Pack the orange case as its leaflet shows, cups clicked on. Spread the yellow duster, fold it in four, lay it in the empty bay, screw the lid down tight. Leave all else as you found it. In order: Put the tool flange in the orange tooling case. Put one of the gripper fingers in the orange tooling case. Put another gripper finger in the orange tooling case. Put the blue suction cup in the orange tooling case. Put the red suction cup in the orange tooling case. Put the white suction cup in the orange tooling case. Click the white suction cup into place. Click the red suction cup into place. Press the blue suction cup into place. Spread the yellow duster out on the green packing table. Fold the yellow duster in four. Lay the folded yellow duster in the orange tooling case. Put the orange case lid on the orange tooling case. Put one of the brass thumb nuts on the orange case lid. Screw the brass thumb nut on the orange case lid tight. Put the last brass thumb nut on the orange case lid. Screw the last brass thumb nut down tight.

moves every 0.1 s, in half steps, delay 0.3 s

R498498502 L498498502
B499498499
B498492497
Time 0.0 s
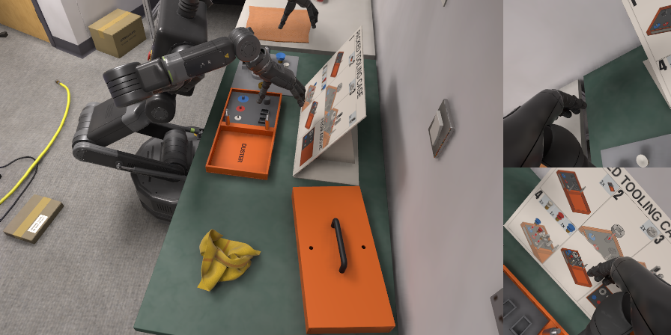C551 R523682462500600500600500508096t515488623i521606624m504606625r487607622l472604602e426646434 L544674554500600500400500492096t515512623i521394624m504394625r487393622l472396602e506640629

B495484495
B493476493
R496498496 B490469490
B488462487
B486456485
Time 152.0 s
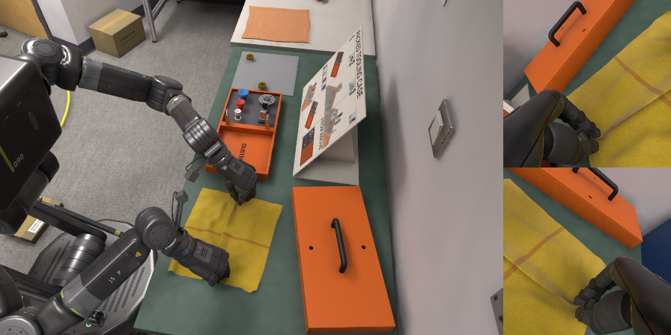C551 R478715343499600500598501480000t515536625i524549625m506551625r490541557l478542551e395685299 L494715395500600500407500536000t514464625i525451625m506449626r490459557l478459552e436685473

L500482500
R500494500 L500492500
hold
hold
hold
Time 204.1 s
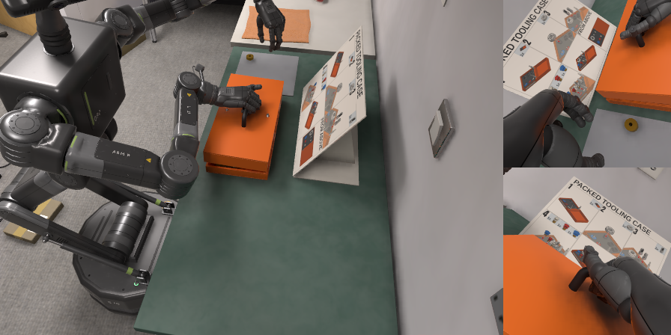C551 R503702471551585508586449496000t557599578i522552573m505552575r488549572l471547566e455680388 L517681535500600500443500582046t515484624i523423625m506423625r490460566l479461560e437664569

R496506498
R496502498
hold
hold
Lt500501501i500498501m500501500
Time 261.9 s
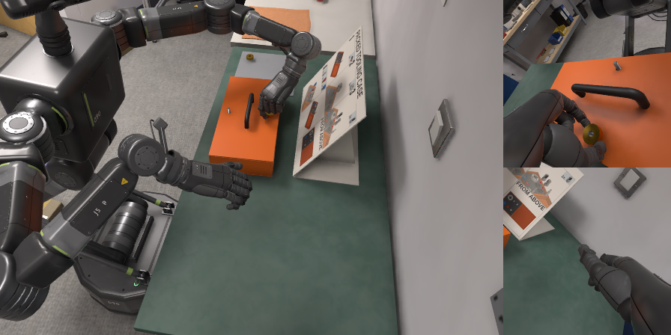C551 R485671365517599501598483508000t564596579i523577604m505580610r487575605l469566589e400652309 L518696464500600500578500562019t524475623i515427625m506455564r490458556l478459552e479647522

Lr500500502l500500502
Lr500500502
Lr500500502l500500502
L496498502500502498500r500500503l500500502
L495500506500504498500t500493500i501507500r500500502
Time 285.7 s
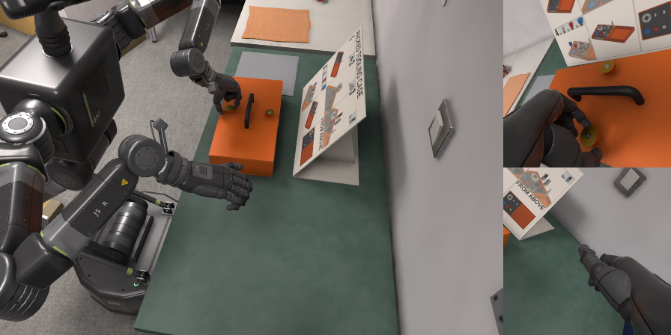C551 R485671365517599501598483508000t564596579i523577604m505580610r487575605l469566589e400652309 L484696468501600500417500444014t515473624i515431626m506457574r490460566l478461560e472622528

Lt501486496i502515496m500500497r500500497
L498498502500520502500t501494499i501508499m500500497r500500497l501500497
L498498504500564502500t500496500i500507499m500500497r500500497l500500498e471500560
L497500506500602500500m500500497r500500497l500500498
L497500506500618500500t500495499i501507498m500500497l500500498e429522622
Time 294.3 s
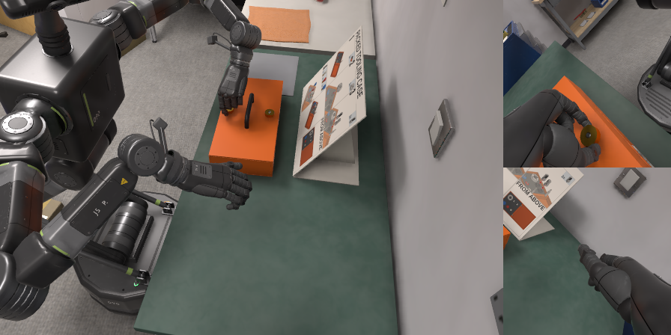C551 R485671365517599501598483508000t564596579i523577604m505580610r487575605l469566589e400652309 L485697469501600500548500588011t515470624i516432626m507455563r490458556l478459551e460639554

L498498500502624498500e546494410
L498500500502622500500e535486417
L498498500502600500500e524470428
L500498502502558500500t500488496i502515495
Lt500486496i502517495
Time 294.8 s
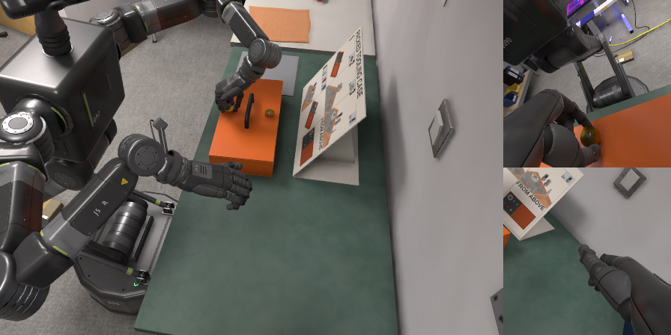C551 R485671365517599501598483508000t564596579i523577604m505580610r487575605l469566589e400652309 L485697469500600499600500491012t516471624i516433626m507455563r490457556l478458551e476638528

hold
L500498502
Lt501489497i502514496
L500498502500502500500t500496499i501505499
L500498502500504500500t500501500i500499500
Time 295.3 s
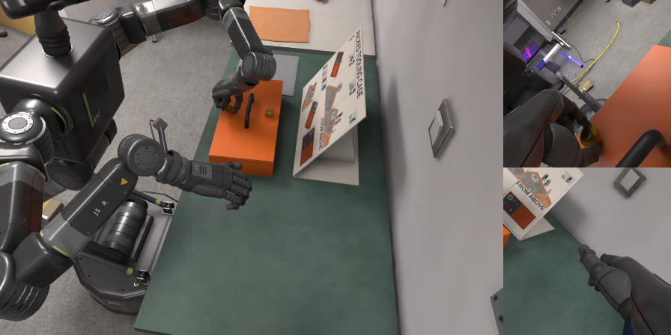C551 R485671365517599501598483508000t564596579i523577604m505580610r487575605l469566589e400652309 L485697469500600500590500456012t515471624i515433626m507455563r490457556l478458551e477635523

L500498502500506500500t500501500i500499500
L500498502500502500500t500502500i500499500
L498498502500462498500t500503500i500499500e492498521
L498498502500416498500t500506500i501496500m500500501r500500501l500501501
L500498504498386500500t500506500i500494499m500501505r500502504l501502503e472504572
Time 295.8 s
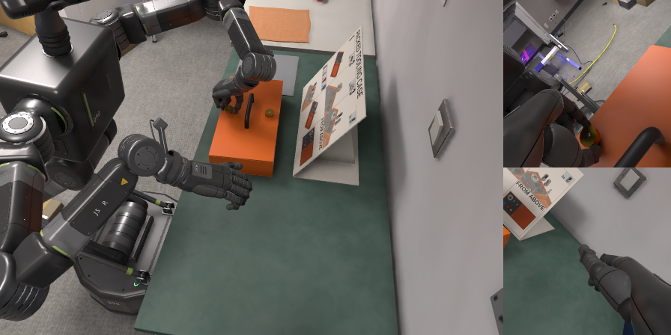C551 R485671365517599501598483508000t564596579i523577604m505580610r487575605l469566589e400652309 L485697469500600500589500454015t515472624i515431626m507455563r490457556l478458551e478635522

L499500506498380500500t500505500m500501506r500501504l501503504
L500498504498376500500i500498500m499500506r500502506l501502506e452502592
L498498504498376500500i500501500m499500506r500501505
L496498504498378500500m500501505r500500504l500500503e436496589
L496498504498378500500r500500502l500500502
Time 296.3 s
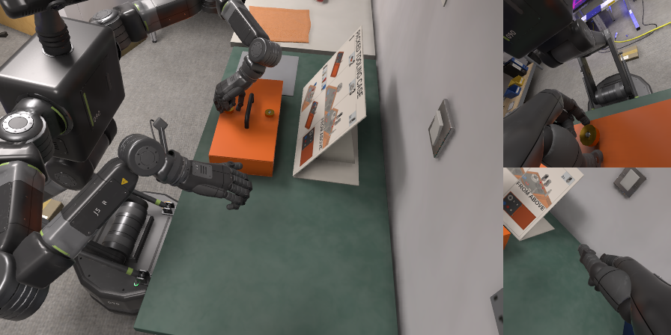C551 R485671365517599501598483508000t564596579i523577604m505580610r487575605l469566589e400652309 L486697469501600501592499539024t515480624i515425625m507456569r490459560l478461555e470636539

L496498502498386500500m500500502r500500502
Re502502500 L496498502498392500500l501500501e437482559
L498498500498402500500
L496498500498414500500r500500501
L496498500500424500500e470476519
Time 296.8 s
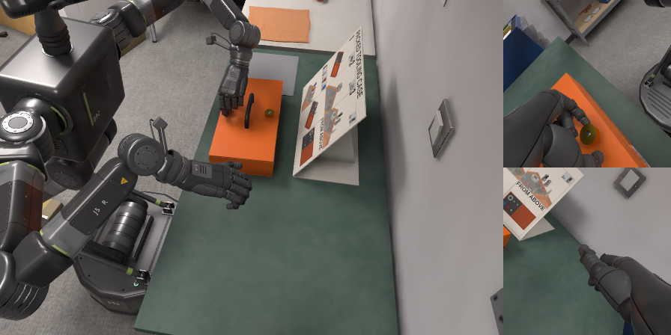C551 R485671365517599501598483508000t564596579i523577604m505580610r487575605l469566589e400652309 L485697470500600501526499597024t515480624i515426625m506457574r490460565l478461559e457636555

L494498499500428500500e481482510
L496498500500428500500e492496505
L496498500500426500500
L498498500500424500500
L500498500500420498500
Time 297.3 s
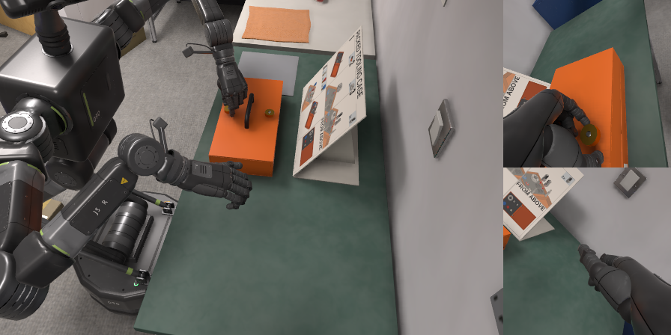C551 R485671365517599501598483508000t564596579i523577604m505580610r487575605l469566589e400652309 L484697470499600500452499588024t515480624i515426625m506456574r490460566l479461559e448630562

L500498498500412498500
L500498498500404498500e564476431
L498498496500392500500
L500498498500382500500e585464379
L498500498502378500500
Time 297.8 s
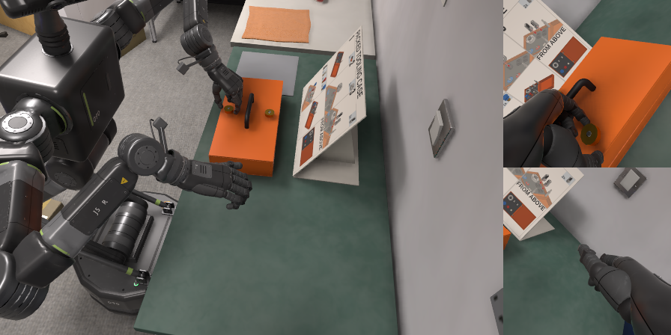C551 R485671365517599501598483508000t564596579i523577604m505580610r487575605l469566589e400652309 L484697469500600500406500535024t515480624i515426625m506456574r490460566l479461559e456628555

L500498498502390500500t500497500i500503500e561480379
L498498498502426500500t500491500i500508500
L498498502502462500500t500489500i500511500
Lt500498500i500502500
Lt501495498i501506498m500500498r500500498l500500499
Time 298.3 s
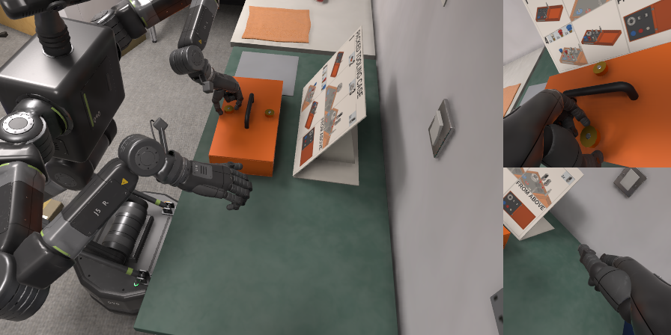C551 R485671365517599501598483508000t564596579i523577604m505580610r487575605l469566589e400652309 L485697468500600499412500452022t515478624i515428625m506456574r490460566l479461559e470623533

Lt501489496i502512496m500500497r500500497l500500497
Lt500490497i501510497m500500497l501500497
Lt499497499i500504499m500500497r500500497
L498498502500532500500m500500497r500500497l501499498
L498498504500578500500m500500497l500500498
L497498506498612500500t500496499i501506499m500500497r500500497l500500498e438514613
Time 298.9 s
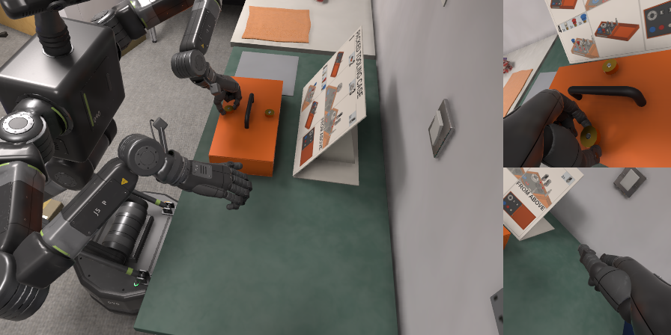C551 R485671365517599501598483508000t564596579i523577604m505580610r487575605l469566589e400652309 L484697469500600500417500444013t516473623i516432625m506456571r490460563l479461557e472623528

L497498506498622500500t500494499i501507499m500500497l500500498
L498498504498616500500t500493499i501508499m500500497r500499497l500499498
L498498502500606500500t499492499i501509498m500500497e424524590
L498500502500596500500t499491498i501512497l500499499e436510563
L498500502498586500500t499490497i502514496m500499498r500499499l500499499
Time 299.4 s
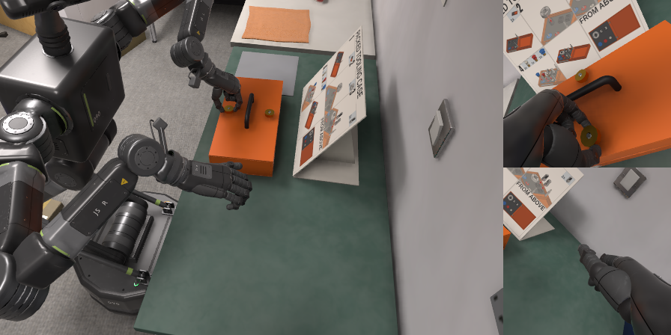C551 R485671365517599501598483508000t564596579i523577604m505580610r487575605l469566589e400652309 L484697469499600500401499514012t516472623i516433625m506456566r490460559l479460553e459627552

L498500502498580500500r500499499l500499499
L498500504498576500500t499488497i502515496l500499499
L500500502498574500500r499499499
L500500502498574502500i503515496e503530506
L500500502500572502500e516546501
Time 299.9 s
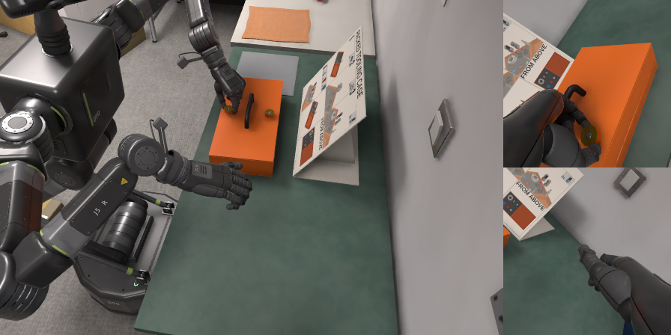C551 R485671365517599501598483508000t564596579i523577604m505580610r487575605l469566589e400652309 L485697469500600501433499575011t516470623i515433625m506455563r490458557l478459552e449629561

L500500502500578500500
L500500502500586500500
L500500502500596502500
L500500502500606502500
L500500502500616502500
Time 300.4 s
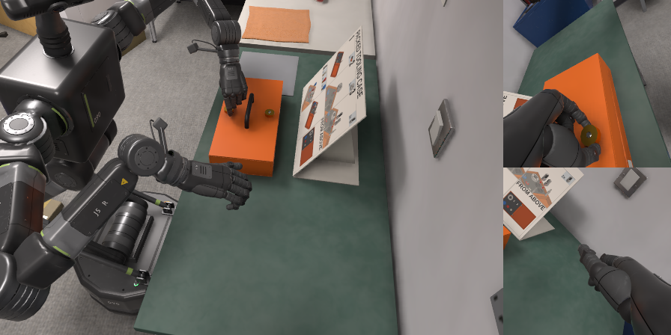C551 R485671365517599501598483508000t564596579i523577604m505580610r487575605l469566589e400652309 L485697469500600501490499599011t516470624i515432625m506455563r489458556l478458551e450636561

L500500500500622500500e572504414
L500500500500624500500
L498500500500622500500
L498500500502622500500e553496404
L498500500502622500500
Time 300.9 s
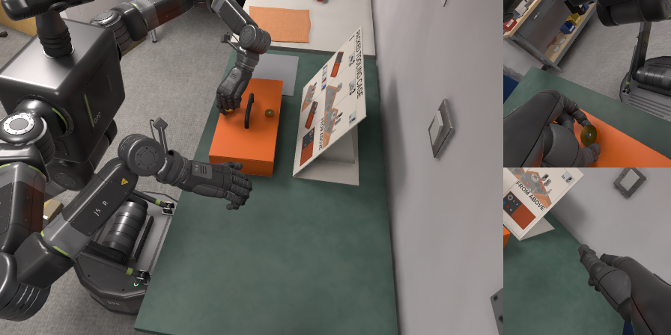C551 R485671365517599501598483508000t564596579i523577604m505580610r487575605l469566589e400652309 L485697469500600500580500560011t515470624i515432625m506455563r489458556l478458551e468639543

L498500502502618498500e531472416
L500500502502580500500
L500498502502536500500
Lt500493498i501510498r500499499
Lt500497499i501507498
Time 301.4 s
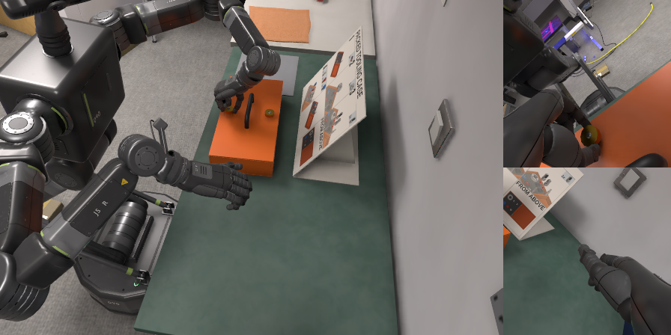C551 R485671365517599501598483508000t564596579i523577604m505580610r487575605l469566589e400652309 L485697468500600499593500464011t515470624i515433625m506455563r489458556l478458551e477636524

Lt500496499i501508498r500499500e500494496
L500500502500500498500t500494499i501510498
Lt500492498i501511497
Lt501491498i502513497
Lt500495499i501507499
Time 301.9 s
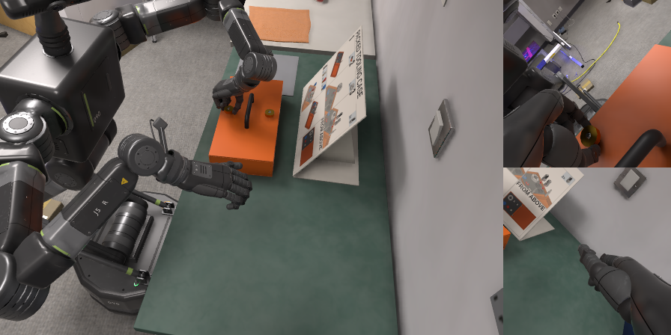C551 R485671365517599501598483508000t564596579i523577604m505580610r487575605l469566589e400652309 L485697468499600500590501457012t515471624i515433625m506455563r490457556l478458551e477635523

L500498502500504500500t500499500i500501500
L500498502500506500500t500501500i500499500
L500498502500508500500t500502500i500498500
L498498502498486500500t500503500
L498500504498444500500t500503500i500498500e489500531
L500500504500406500500t500504500i500497500
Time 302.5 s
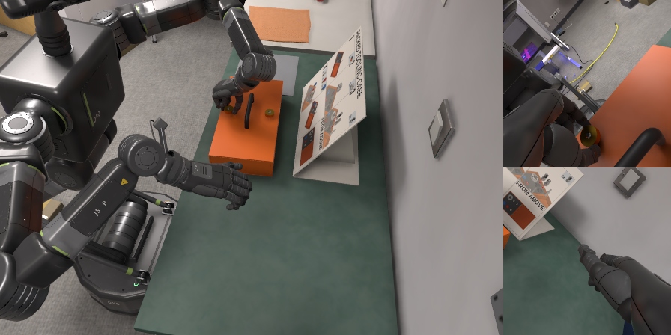C551 R485671365517599501598483508000t564596579i523577604m505580610r487575605l469566589e400652309 L485697468500600500589500454014t515472624i514430625m506455563r490457556l478458551e478635522

L500500504500388500500i500496500
L498500504500386500500i501497500e460508585
L498498504498386500500
L498498504498386498500i500498500e444496587
L498500504500386500500
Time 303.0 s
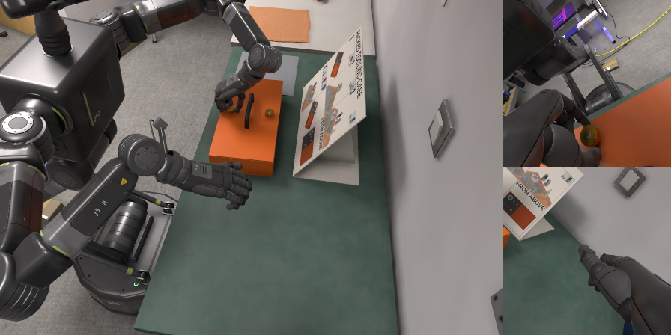C551 R485671365517599501598483508000t564596579i523577604m505580610r487575605l469566589e400652309 L485697469500600501600500505020t514476624i515428625m506455563r490457556l478458551e474636531

L498500504500384500500e433492580
L498500504498384500500
L496500502498394498500e436486561
Re500496500 L496500500498406498500e448476540
L496500500500418498500
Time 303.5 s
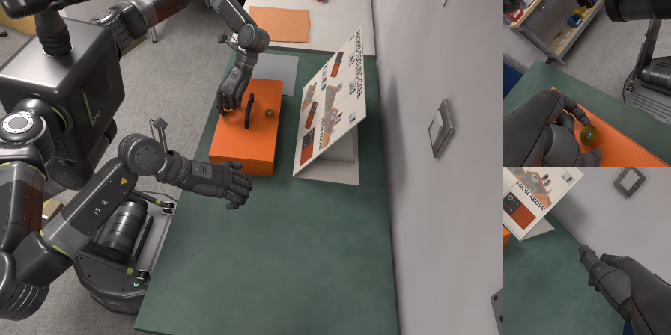C551 R485671365517599501598483508000t564596579i523577604m505580610r487575605l469566589e400652309 L485697469499600501542499591021t514477624i516426625m506455563r490457556l478458551e457635555

L496500500500424500500i499500500
L496500500500426500500e483502513
L498500502500428500500e493524509
L498500502500428500500e504530504
L500500502500422500500
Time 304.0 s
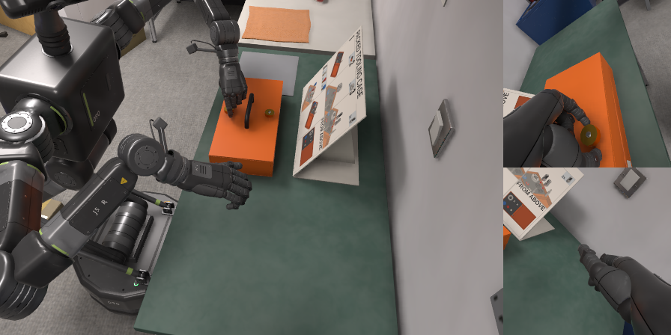C551 R485671365517599501598483508000t564596579i523577604m505580610r487575605l469566589e400651309 L485697469500600500468500595021t514477624i515426625m506455563r490457556l478458551e448631562

L500500500500416500500
L500500498502408500500i500501500
L500500498502400500500
L500500498502392500500e585470405
L500500498502386500500
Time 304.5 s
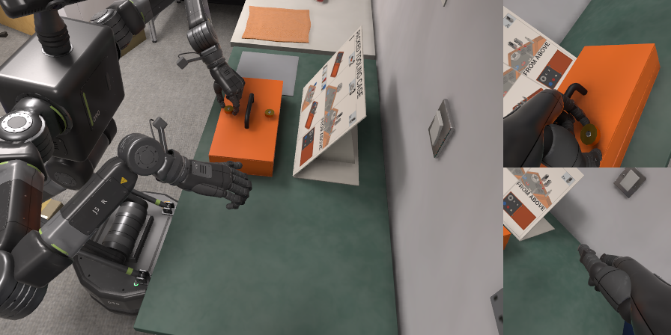C551 R485671365517599501598483508000t564596579i523577604m505580610r487575605l469566589e400651309 L484697470500600500421500562021t514477624i515426625m506455563r490457556l478458551e450635562

L500500500502386500500i500499501e579478376
L498500498502386500500e565478377
L498500500504404500500t501497501i500503501m500501511r500503510l501503509e545472400
L496500502504442500500i500509500
L496500504502476502500t501496500i500506500e508486475
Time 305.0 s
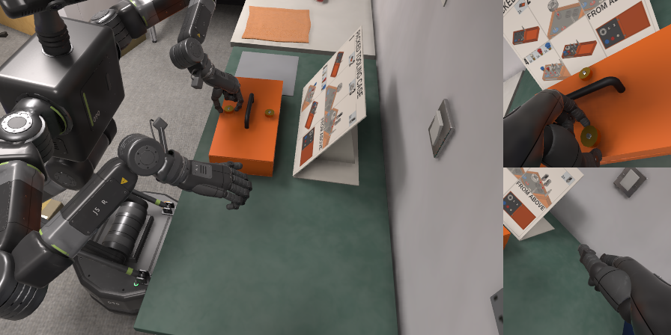C551 R485671365517599501598483508000t564596579i523577604m505580610r487575605l469566589e400651309 L485697469500600499403500476020t514477624i515428625m506455563r490457556l478458551e468630540

L496500504500492502500t500494500i500507500
L498500504502494502500t500494498i500507498e499482488
L496500502502494502500t502481494i503520493m500500498r500500498l500499498e499480486
L496502502502516502500t503470488i505530487m500500497r500500497l501500497e493482507
L496502504500558502500t504466486i506534485m500500497l501500497
